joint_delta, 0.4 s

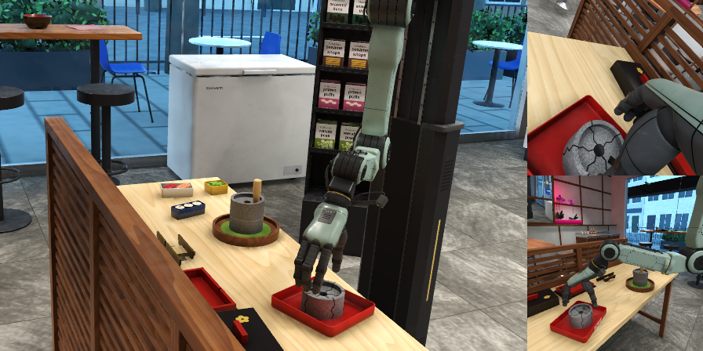R joints -31 -1 104 -7 -67 12, 511 248 92, 0 0 -100, 94 33 0, 110, tips 19 -8 148, 28 121 150, 5 122 150, -16 120 145. Torso joints 751. Camera 1600 1214 805, -64 -70 -31, -75 65 7

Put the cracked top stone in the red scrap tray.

R500522593505383484503t500498499i500502500m500501500r500502500
